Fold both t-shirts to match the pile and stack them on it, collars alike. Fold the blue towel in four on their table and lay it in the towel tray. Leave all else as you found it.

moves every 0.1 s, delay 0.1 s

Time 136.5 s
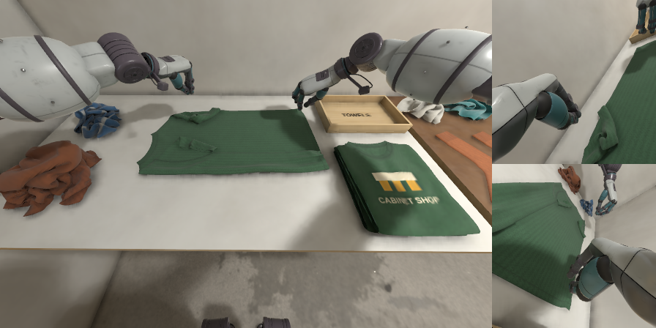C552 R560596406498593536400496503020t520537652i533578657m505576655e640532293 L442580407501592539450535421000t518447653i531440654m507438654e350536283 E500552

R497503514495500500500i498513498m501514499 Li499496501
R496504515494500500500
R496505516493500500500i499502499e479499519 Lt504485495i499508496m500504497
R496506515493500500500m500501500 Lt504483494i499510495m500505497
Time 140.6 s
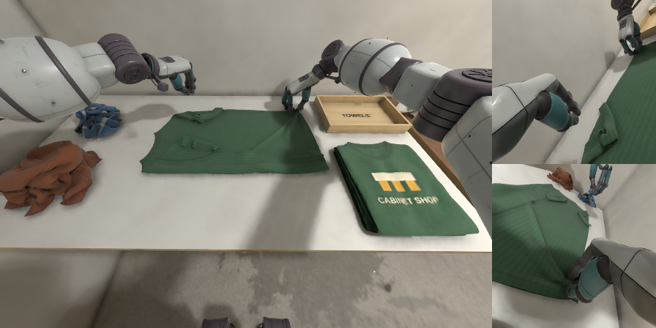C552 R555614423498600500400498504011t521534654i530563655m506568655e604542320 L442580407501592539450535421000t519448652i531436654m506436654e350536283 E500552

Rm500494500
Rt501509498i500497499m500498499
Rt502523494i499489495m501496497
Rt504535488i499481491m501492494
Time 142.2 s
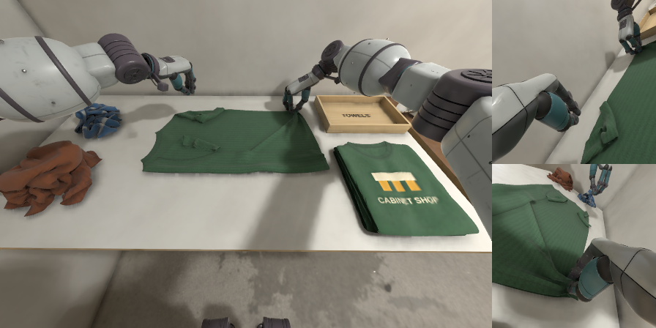C552 R555615423498600500400498504000t521540653i530560654m508561654e603542320 L442580407501592539450535421000t519448652i531436654m506436654e350536283 E500552

R499504500
hold
hold
R498504500
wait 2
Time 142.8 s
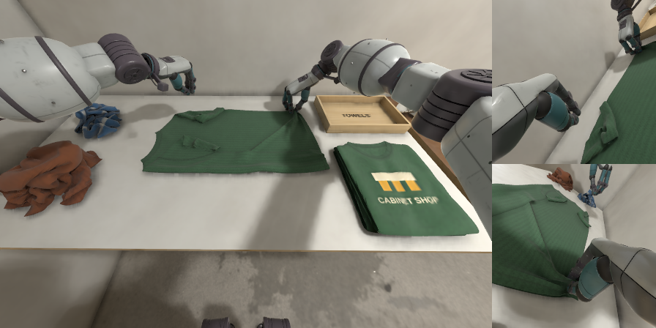C552 R554615423498600500400498504000t521540653i530560654m508561654e603542320 L442580407501592539450535421000t519448652i531436654m506436654e350536283 E500552

hold
hold
R499504501
hold
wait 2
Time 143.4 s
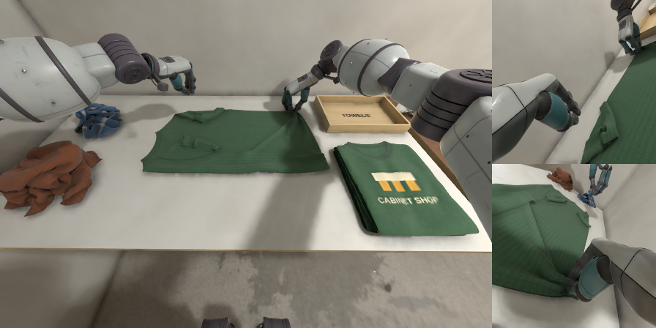C552 R554615423498600500400498504000t521540653i530560654m508561654e603542320 L442580407501592539450535421000t519448652i531436654m506436654e350536283 E500552

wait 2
L500501501500501500500t501499500i500499500m500499500
L500501501499502500500t501511501i500489502m500489501
L500501501498504501500t501528502i501472502m500470503
L501501501497506501500t501534501i499465501m500468501
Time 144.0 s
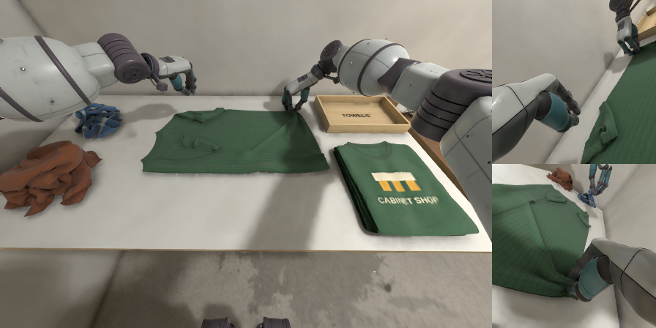C552 R554615423498600500400498504000t521540653i530560654m508561654e603542320 L442580407502592538447533422014t520459653i531424656m506424656e350535283 E500552

L501502501497509502500t501527500i499476499m500480499
L502502501496511502500i499488498m500489498e504488506
L502503502495512502500
L502503502494512502500
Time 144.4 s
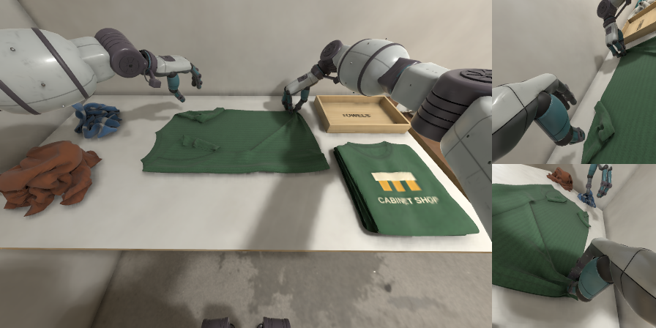C552 R554614423498600500400498504000t521540653i530560654m508561654e603542320 L443581407504594533435528429064t521485653i531400655m506401655e351531285 E500552

L501506502494512502500t500499500i499500500
L501506501494512503500t500499500
L502508501494513503500
L503508502494513502500
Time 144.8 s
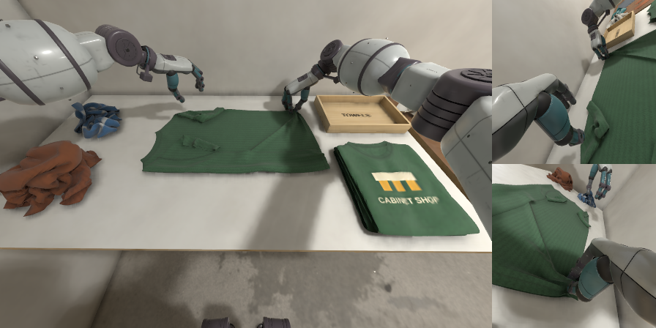C552 R554614423498600500400498504000t521540653i530560654m508561654e603542320 L444583407506597524423520440065t521484653i530399655m506400655e354531289 E500552

L502509502494513502500
L502510502495512503500
L502511502495512503500e513504514
L503512502494513502500e514504514
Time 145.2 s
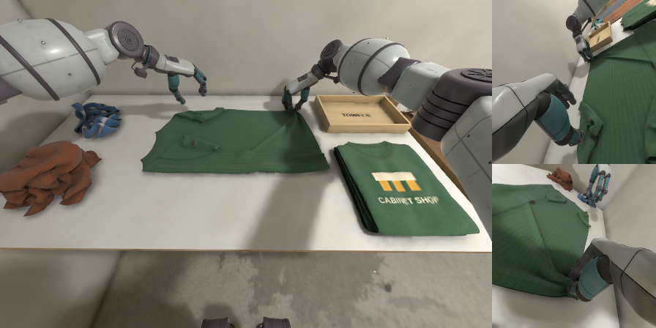C552 R554614423498600500400498504000t521540653i530560654m508561654e603542320 L445587407506599516412513454065t521485653i530399655m506400655e359534294 E500552

L502513502494513502500
L502515501494513503500
L502515502494512503500
L503515502494512503500
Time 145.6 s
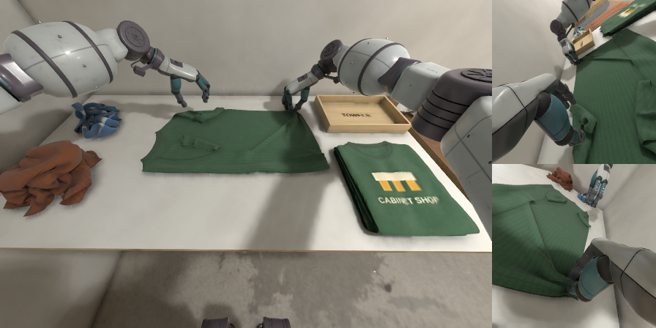C552 R554614423498600500400498504000t521540653i530560654m508561654e603542320 L446592407505600507405507470065t521484653i530399655m506400655e366537301 E500552

L502516502495511503500
L502519502496510503500
L502524501497506502500e513508510
L502529501e507509504
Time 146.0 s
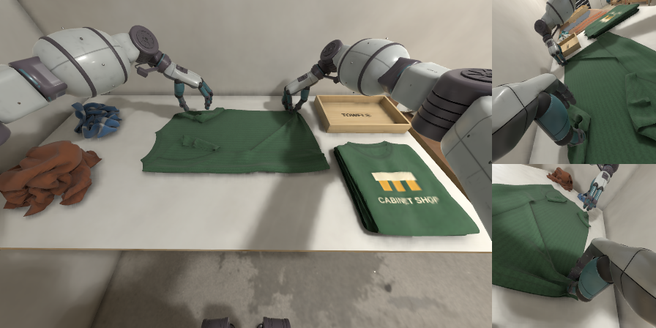C552 R554614423498600500400498504000t521540653i530560654m508561654e603542320 L447600407503600501401503483065t521484653i530399655m506400655e372541306 E500552

L500530501e503511501
L500527501e502511500
L500518501
L501511501
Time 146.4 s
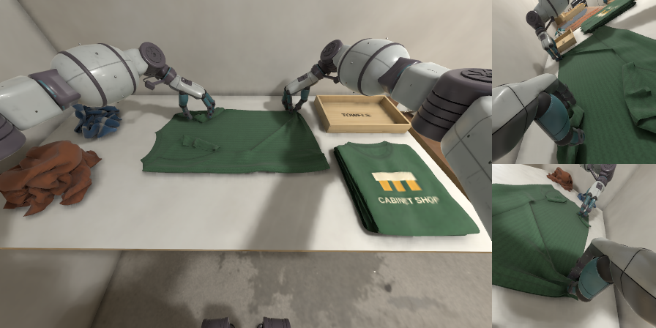C552 R554614423498600500400498504000t521540653i530560654m508561654e603542320 L447610407502600500401502483065t521484653i530399655m506400655e374545306 E500552

hold
L500502500
hold
L500501501
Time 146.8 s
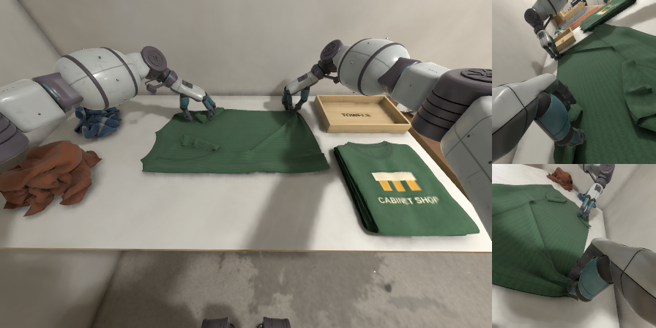C552 R554614423498600500400498504000t521540653i530560654m508561654e603542320 L447612407502600500401502483065t521484653i530399655m506400655e374545306 E500552

hold
Lt500499500i500501500m500502500
Lt500495500i500505500m500505500
Lm500506500
Lt500495500i500505500m500506500
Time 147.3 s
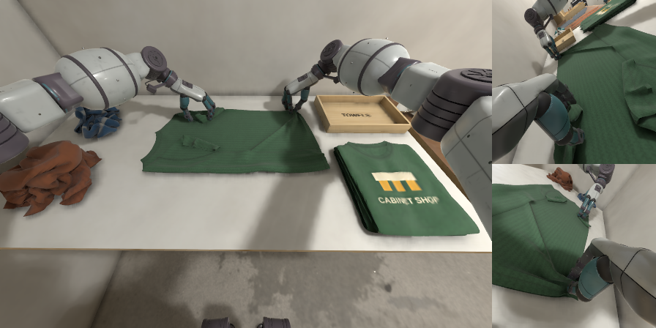C552 R554614423498600500400498504000t521540653i530560654m508561654e603542320 L447612407502600500401502483057t521481653i530403655m506404655e374545306 E500552

Lt500496500i500505500m500506500
Lt500496500i500506500m500506500
Lt500496500i500506500m500506500
Lt500496500i500506500m500506500
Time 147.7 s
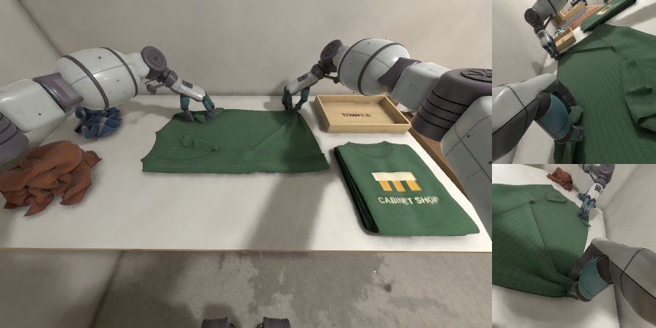C552 R554614423498600500400498504000t521540653i530560654m508561654e603542320 L447612407502600500401502483046t521477653i529410655m506411655e374545306 E500552

Lt500496500i500506500m500506500
Lt500495500i500506500m500506500
Lt500495500i500506500m500506500
Lt500495500i500506500m500506500
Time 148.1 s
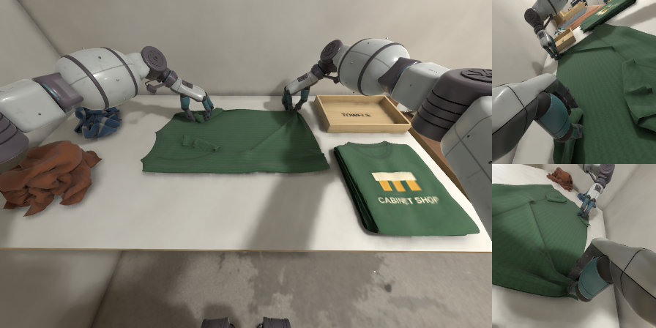C552 R554614423498600500400498504000t521540653i530560654m508561654e603542320 L447612407502600500401502483035t522472653i529416655m506417655e374545306 E500552

Lt500495500i500506500m500506500
Lt500495500i500506500m500506500
Lt500495500i500506500m500506500
Lt500494500i500507500m500506500
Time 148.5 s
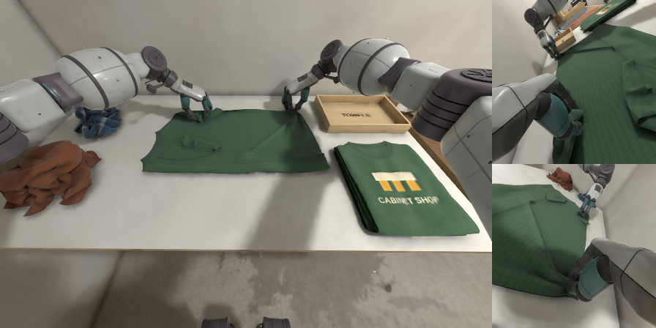C552 R554614423498600500400498504000t521540653i530560654m508561654e603542320 L447612407502600500401502483021t522466654i529424655m506425655e374545306 E500552

Lt500494499i500507499m500507499
Lt500494499i500507499m500507499
Lt500495500i500506500m500506499
Li500505500m500506500
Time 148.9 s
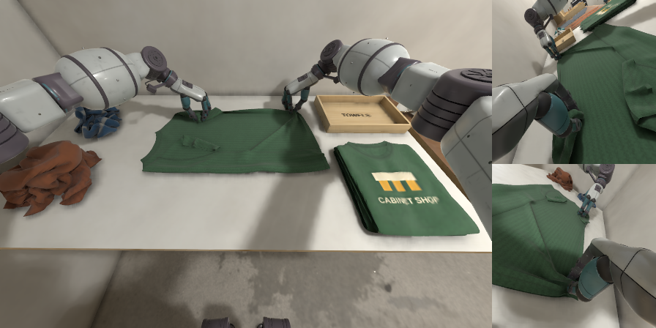C552 R554614423498600500400498504000t521540653i530560654m508561654e603542320 L447612407502600500401502483007t522459653i529432655m506433655e374545306 E500552

Lt500496500i500506500m500505500
Lt500494500i500507499m500506500
Lt500494500
Lt500493500
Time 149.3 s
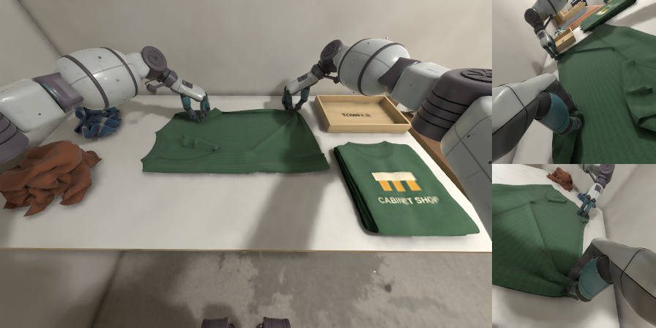C552 R554614423498600500400498504000t521540653i530560654m508561654e603542320 L447612407502600500401502483001t522458654i530436655m505437656e374545306 E500552

Lt501485496i500511496m501506497
Lt503472489i499519492m501510494
Lt505461482i498527487m501514491
hold
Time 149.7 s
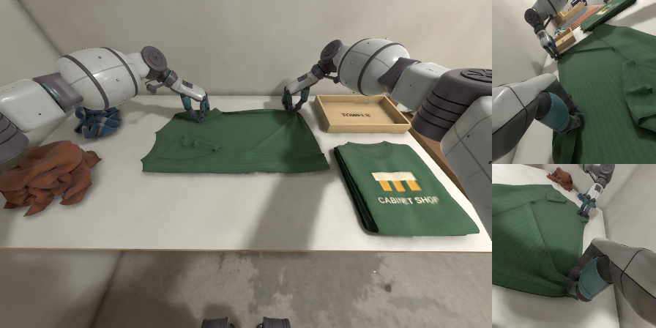C552 R554614423498600500400498504000t521540653i530560654m508561654e603542320 L447612407502600500401502483000t521455654i530437655m504439654e374545306 E500552

Lm503512494
Lt505463484
hold
Lm499513493
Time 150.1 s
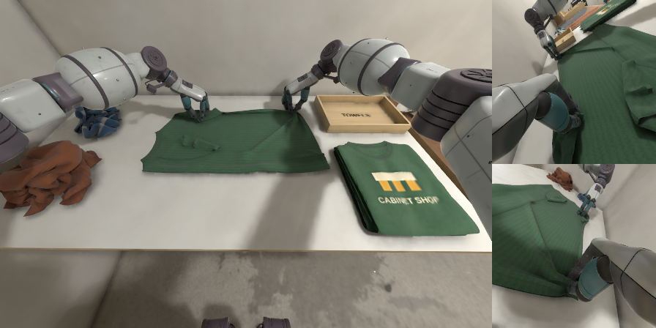C552 R554614423498600500400498504000t521540653i530560654m508561654e603542320 L447612407502600500401502483000t522455654i531437655m509438655e374545306 E500552

Li497526488
hold
hold
hold
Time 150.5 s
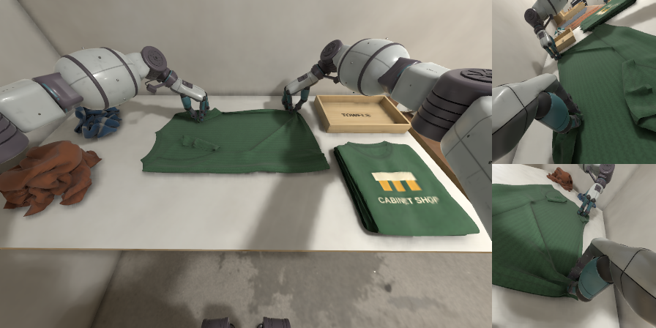C552 R554614423498600500400498504000t521540653i530560654m508561654e603542320 L447612407502600500401502483000t521455654i531438655m503441654e374545306 E500552

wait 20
L500502501
hold
L500502501
hold
hold
L500498500501500500500
L500494498502500500500
L499489497503500499500
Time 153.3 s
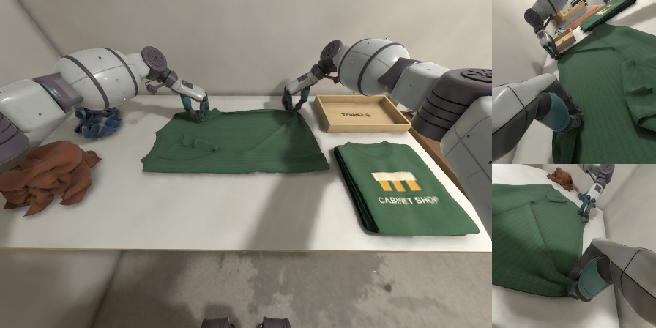C552 R554614423498600500400498504000t521540653i530560654m508561654e603542320 L447611407502600501401502483000t521455654i531438655m504441654e373545306 E500552

L500486495503500499500
L499485495503500500500
L501485495504500500500
L500487496503500500500e491491493
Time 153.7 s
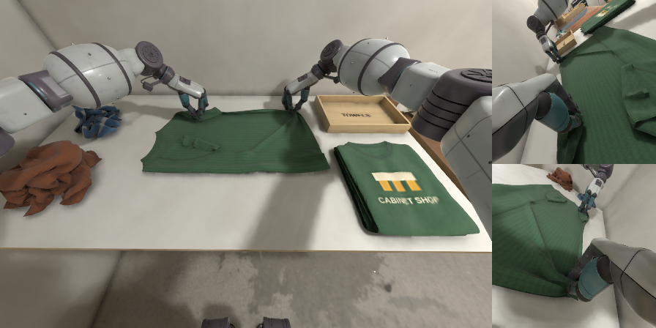C552 R554614423498600500400498504000t521540653i530560654m508561654e603542320 L447606405503600505401503483000t521455654i531438655m503441654e370543303 E500552

L500490497502500500500
L500494499
hold
hold
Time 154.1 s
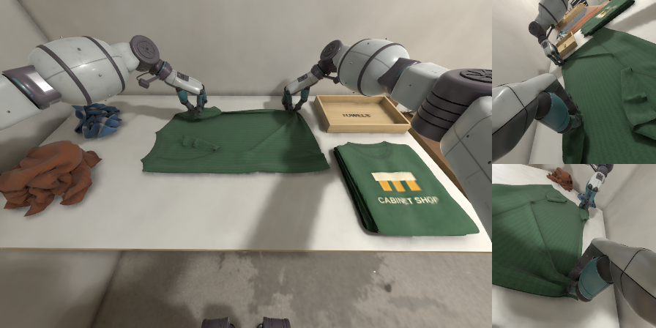C552 R554614423498600500400498504000t521540653i530560654m508561654e603542320 L447601404502600509402504483000t521455654i531438655m503441654e367541301 E500552

hold
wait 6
R500503499 L500500500
R500500499501500500500 L500499500501500500500
R499496498502500500500 L500496498502500500500
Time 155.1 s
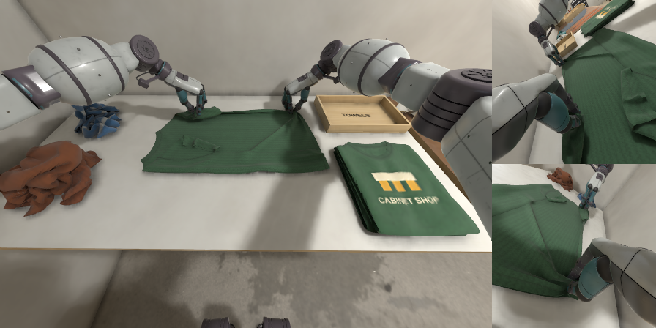C552 R554614423498600501400498504000t521540653i530560654m508561654e604542319 L447601404502600509402504483000t521455654i531438655m503441654e366541301 E500552

R499491496503500501500 L500493496502500500500
R499484494505500501500 L500491493503500500500
R500481492506500501500e526487486 L500490492504500500500
R500481490507500500500 L500490490504500500500
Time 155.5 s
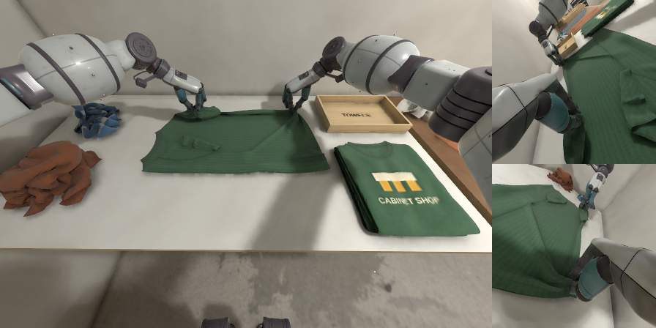C552 R553609421497600507400497504000t521540653i530560654m508562654e612538315 L447598401502599514401505483000t521455654i531438655m503441654e363540298 E500552

R500482489507500500500 L500490489504500500500
R499485487507500500500 L500493488505501500500
R500487486508500501500 L499495488506500499500
R500489484508500501500 L500496487507500499500
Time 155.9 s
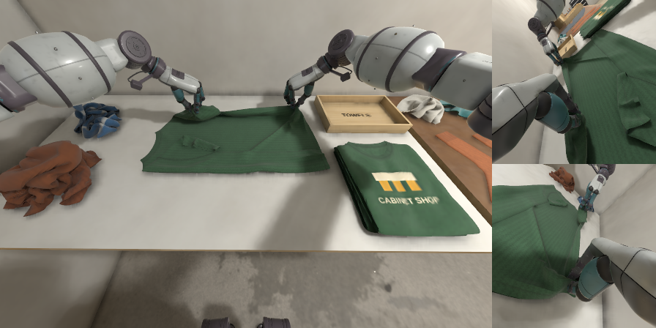C552 R553602416498598518400497504000t521540653i530560654m508562654e623534308 L447595397503598521401506484000t521455654i531438655m503441654e358539293 E500552

R501490482508500501500m499489494e526493479 L500496486507500500500e484495483
R500491481508500501500e525492480 L500497485507500500500
R501492481508499500500 L500498485507500500500
R500494481508499500500 L500499484507500500500
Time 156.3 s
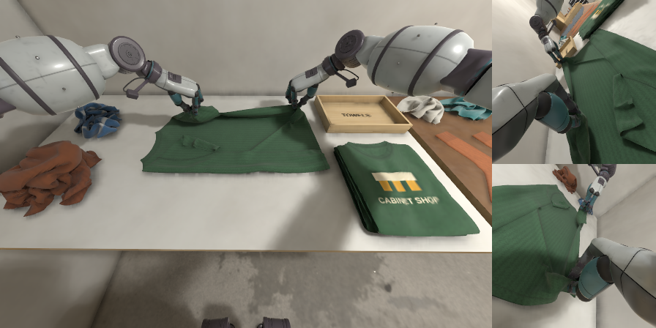C552 R553598409498596529400497503000t521540653i530560654m506561654e634531299 L447593392502595531402507484000t521455654i531438655m503441654e352537286 E500552

R500496482508500500500 L500499485507501499500
R501500483508500501500 L499501485507500499500
R501501483508500501500 L500502485507500500500
R501503484508500500500 L500504485507500500500
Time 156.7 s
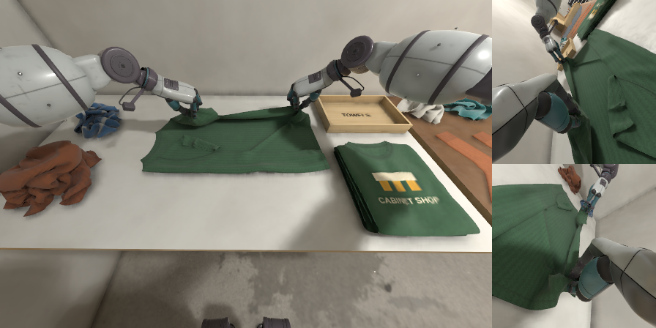C552 R554597403498591540400496503000t521540653i530560654m506561654e642531291 L447593386502591541402509485000t520455654i531438655m503440654e347538278 E500552

R500504484508500500500e515498482 L500506485507501500500
R500506484508500500500 L500508485507500500500
R501507484508500500500 L500509485507500500500
R502510485508499500500 L500513485507500499500
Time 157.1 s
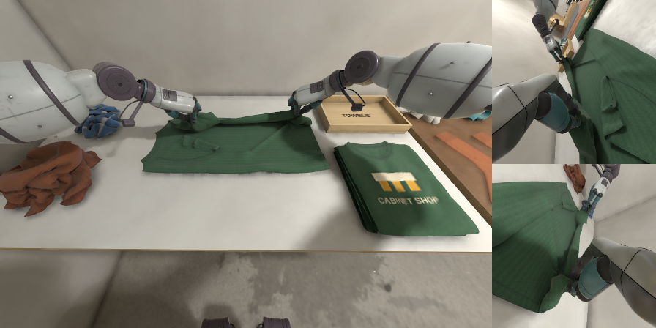C552 R554600397498586551400496503000t521540653i530560654m506561654e648531284 L447596380502587550401511486000t520455654i531438655m503440654e343539272 E500552

R502512486508499500500 L500514485507500499500
R501513486508500500500 L500514486507500500500
R501511488507500501500 L500513487507501500500
R501510490506500501500 L500512489506501500500e495501490
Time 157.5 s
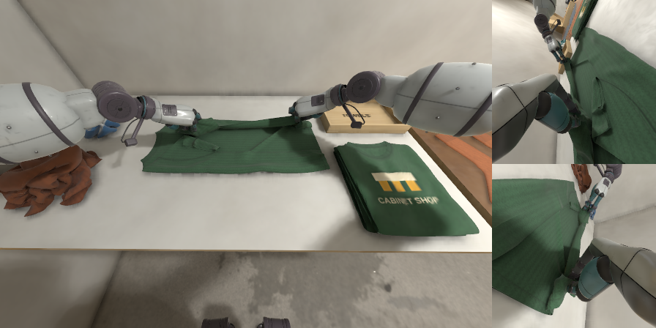C552 R554604391498580560400496502000t521540653i530560654m506561654e652534278 L447602375503581558402512488000t520455654i531438655m503440654e340542265 E500552

R501510492504500500500e504500494 L500510491504500500500
R500508495503500500500 L500507495
R500503498 L500504497501500500500
R500502498501500500500 L500502498501500500500
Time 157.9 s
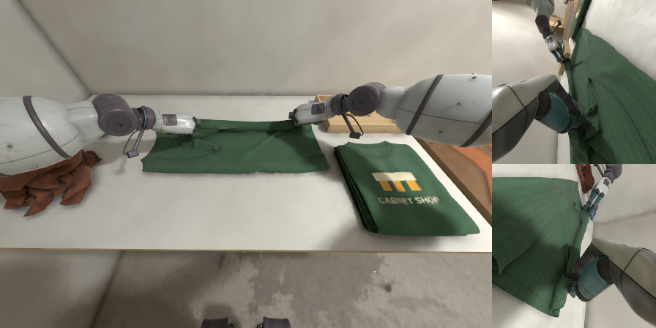C552 R554607389498577564400495502000t521540653i530560654m506561654e654534275 L447604372503579561402513488000t520455654i531438655m503440654e338541263 E500552

L500501499
hold
hold
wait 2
L500499500
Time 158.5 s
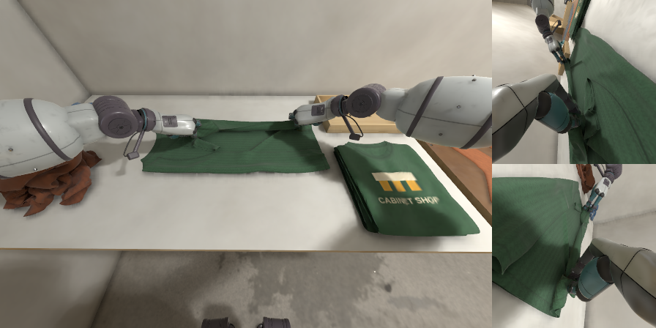C552 R554607389498577564400495502000t521540653i530560654m506561654e654534275 L447604372503579562402513488000t520455654i531438655m503440654e338542263 E500552

hold
L500499499
hold
hold
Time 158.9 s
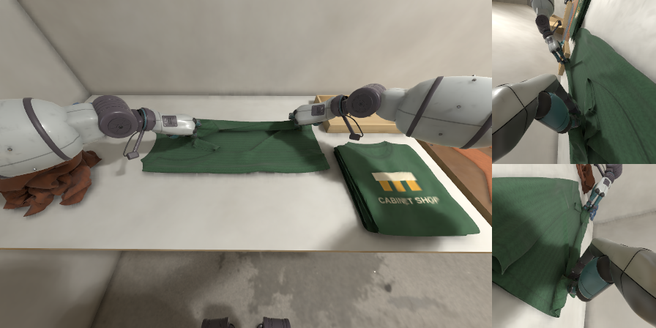C552 R554607389498577564400495502000t521540653i530560654m506561654e654534275 L447604372503579562402513488000t520455654i531438655m503440655e338542263 E500552

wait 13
R501502498 L500501498
R501503495 L500502495
R502505492 L500504492
R502506490 L500504490
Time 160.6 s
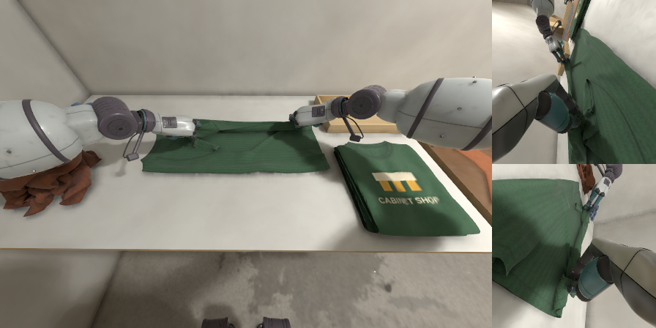C552 R554607388498577564400495502000t521540653i530560654m506561654e654534274 L447605370503579562402513488000t520455654i531438655m503440655e338542262 E500552

R502507490 L500504489
R501507490 L500504489
R501506491 L499505491
R501504493 L500504493
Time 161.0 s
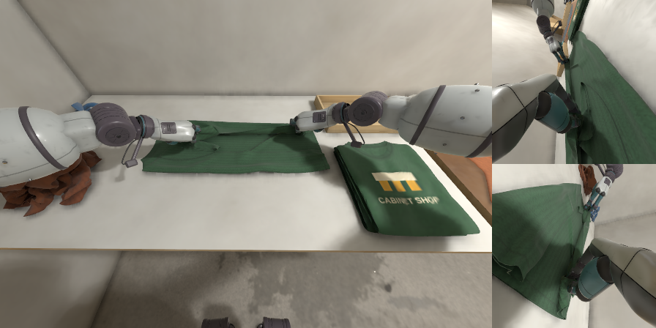C552 R555610383498576564400495502000t521540653i530560654m506561654e656535271 L447607366503578562402513488000t520455654i531438655m503440655e337543259 E500552

R501502497
hold
hold
hold
hold
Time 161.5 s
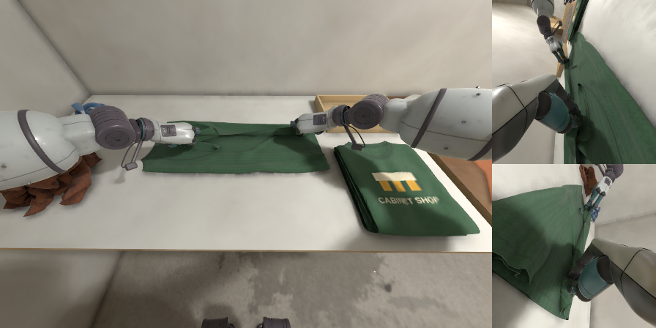C552 R555611382498577564400495502000t521540653i530560654m506561654e656535271 L447607365503579562402513488000t520455654i531438655m503440655e336543258 E500552

Rt504529489i499483492m500494496 Lt505469487i498519491m503506495
Rt502509497i500504499m500511500 Lt502492496i499498499m502488500
Rt500487501i500527501m500526502 Lt501516500i500478501m501471502
Rt500479501i500531500m500531501 Lt502525500i501474500m501473500
Rt500477501i500529500 Lt501528501i500475499m501480499
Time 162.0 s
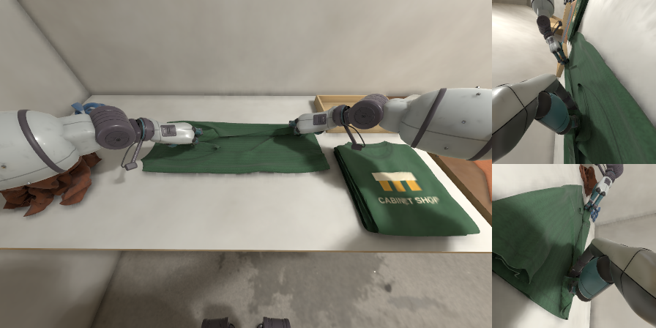C552 R555611382498577564400495502019t521538653i530575655m506578655e656535271 L447607365503579562402513488016t521459653i530426656m505421656e336543258 E500552

Rt500489500i500513499 Lt500514500i500485499m501489499
Ri500504500 Lt500504500i500494499
Lt500499500i500498500m500497500
hold
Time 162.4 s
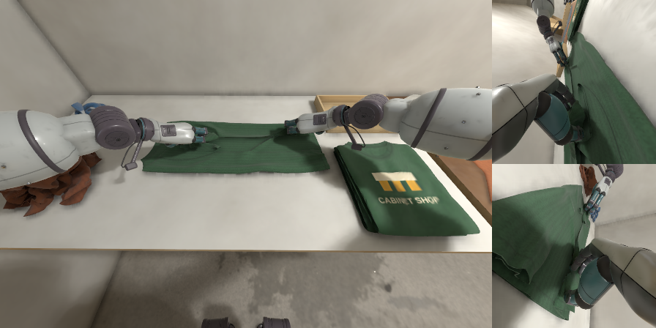C552 R555611382498577564400495502053t521521653i530595655m505595654e656535271 L447607365503578562402513488053t521479653i530406654m506405655e336543258 E500552

hold
R500500499 L500500499
R501500499
R503499499 L500499499
R503499499 L500498499
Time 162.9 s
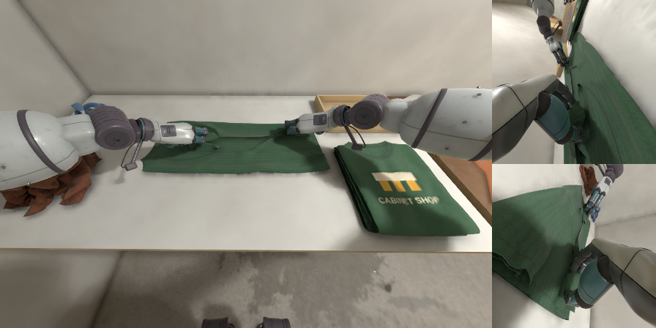C552 R556611382498577564400495502053t521521653i530595655m505595654e657535270 L447607365503579562402513488053t521478653i530406655m506405654e336543258 E500552

R502499499
R502499499 L500499499
R502499499 L500499498
R503499498
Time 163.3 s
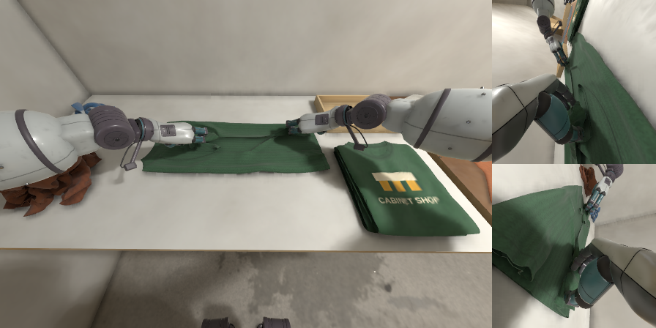C552 R557610382498577564400495502053t521521653i530595655m505595655e657535269 L447607364503578562402513488053t521478653i530406655m506405654e336542258 E500552

L500499499
R503499499 L500499499
R503499499 L499499499
R503499499 L499499498
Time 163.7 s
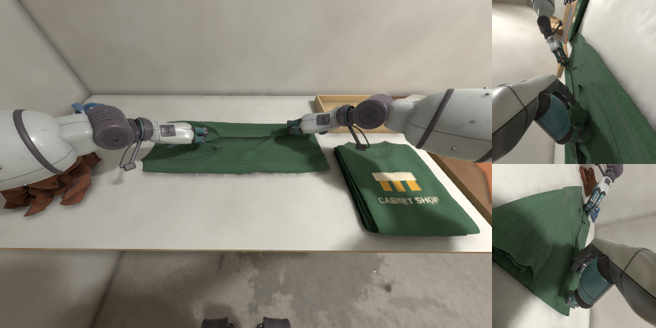C552 R558610381498577564400495502053t521521653i530595655m505595655e658535268 L447606364503578562402513488053t521478653i530406655m506405654e336542257 E500552

R502498497499500500500 L500497497499500500500
R501495495497500500500 L501496495498500500500
R501490492495500500500 L500492492496500500500
R502485487492500500500e503489495 L500488487493500500500
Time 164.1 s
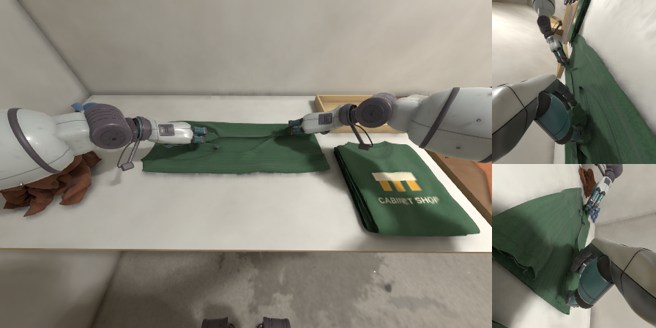C552 R559608379498579562400495502053t521521653i530595655m505595655e658534267 L447604361503580560402512488053t521478653i530406655m506405654e335541256 E500552

R502481484489500500500 L500483487491500500500
R502478483487500500500 L500482491489501501500
R502478484485500500500 L501481497487501501500
R502478485485500499500 L502480502486501501500
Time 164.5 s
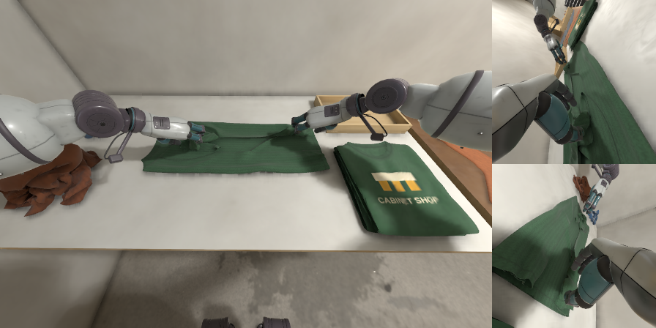C552 R559601373497587550400496502053t521521653i530595655m505595654e659531266 L446599357503587550401510487053t521478653i530406655m506405654e335539256 E500552

R501479486486500499500 L504480504486502501500
R501479487486500499500 L505481505486502502500e511490525
R501480488485500499500e496487506 L507480506486502502500e513489528
R501480489486500499500 L507480509486502501500
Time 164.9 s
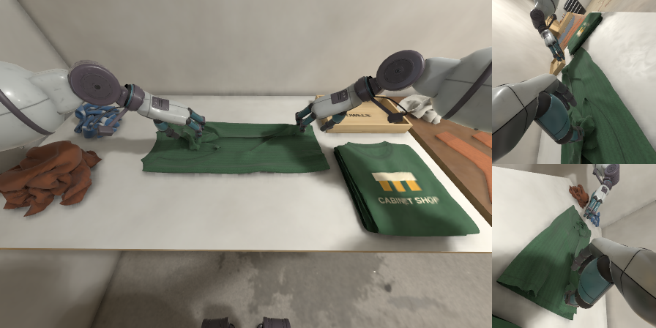C552 R560592365498596530400497503053t521521653i530595655m505595655e658526267 L449590358502596530401506488053t521478653i530406655m506405654e339534266 E500552

R500480490486500499500 L509480511486502501500
R500482490485500499500 L510481513486502502500
R501483493486501499500 L511481515487502502500
R501485494487501499500 L511483516488501502500
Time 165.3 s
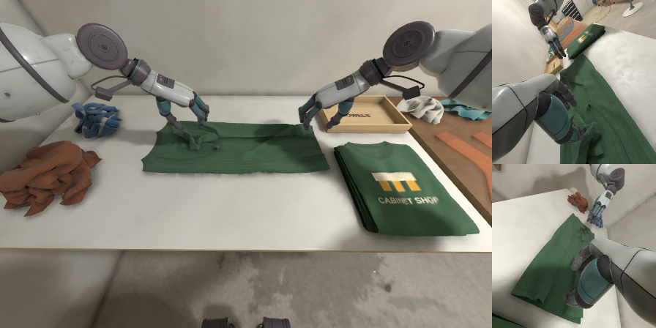C552 R560584360500599511400499504053t521521653i530595655m505595654e656522270 L452582362501599511400502491053t521478653i530406655m506405654e347532279 E500552

R500488496490500500500 L509486514490501501500
R499492497493500500500 L507491510494501501500
R500496499 L503495506497500500500
R499498499 L501498502499500500500
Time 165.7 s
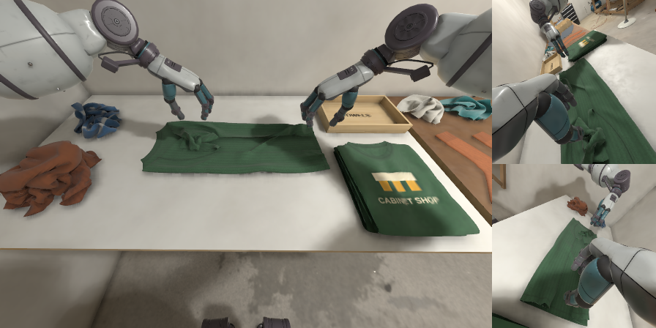C552 R560581358500600500400500504053t521521653i530595655m505595655e655521273 L455578366500600500400500492053t521478653i530406655m506405654e353530287 E500552

hold
L500500500
hold
L499503500
L497507498e497499496
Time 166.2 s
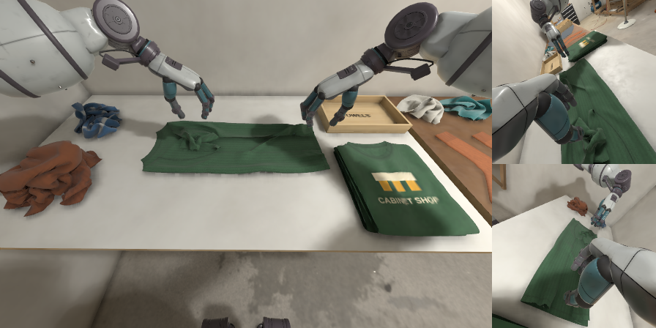C552 R560580358500600500400500504053t521521653i530595655m505595655e655521273 L455578366500600500400500492053t521478653i530406655m506405654e353530287 E500552

L494513495
L492519493500500499500
L491526492
L490528493500500499500
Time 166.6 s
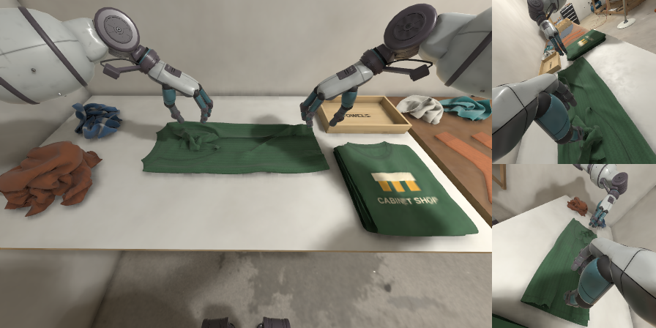C552 R560581358500600500400500504053t521521653i530595655m505595655e655521273 L453585364501600500400501492053t521478653i530406655m506405654e350533284 E500552

L492528494e493510490
L494529495500500499500e495507493
L496529496500500499500
L498528498
